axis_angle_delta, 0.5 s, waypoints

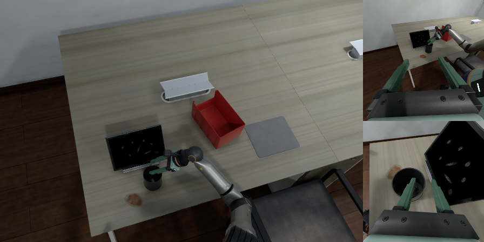R 476 -426 90, 67 30 -68, 41 -91 1, 42. L 373 63 348, 29 -87 -40, -92 -36 12, 80. Camera 176 49 1372, 20 -49 -85, -89 -46 6

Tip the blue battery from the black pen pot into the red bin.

right position: 0.4 0.1 -0.3; rotation: 0.07 -0.78 -0.62 0.1; gripper: 0.2
left position: 0.0 0.0 0.0
